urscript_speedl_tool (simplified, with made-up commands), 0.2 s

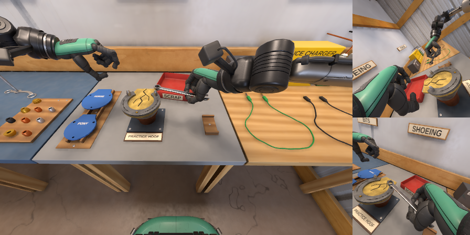R 32 233 301, -46 88 8, -17 -18 97, 0, tips 18 40 106, 19 50 107, 7 45 62, -10 43 55, -22 42 50. L -207 184 370, 50 85 17, -81 53 -26, 16, tips 17 -25 107, 17 -69 108, 6 -43 74, -10 -40 66, -21 -39 60. Base. Head 0 34. Camera 371, 0 73 68, 100 0 0

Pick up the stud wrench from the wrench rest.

right: speedl(in_tool([0.062, -0.010, 0.026, -0.27, -0.08, 0.54]), a=5)
right: rq_move(255)
right: set_thumb([0.000, 0.000, 0.000])
right: set_index([0.000, 0.000, 0.000])
right: set_middle([0.000, 0.000, 0.000])
right: set_ring([0.000, 0.000, 0.000])
right: set_little([0.000, 0.000, 0.000])
left: speedl(in_tool([0.000, 0.000, 0.000, 0.00, 0.00, 0.00]), a=5)
left: rq_move(213)
left: set_thumb([0.000, 0.000, 0.000])
left: set_index([0.000, 0.000, 0.000])
left: set_middle([0.000, 0.000, 0.000])
left: set_ring([0.000, 0.000, 0.000])
left: set_little([0.000, 0.000, 0.000])
set_base([0.000, 0.000, 0.00])
set_head([0.00, 0.00])
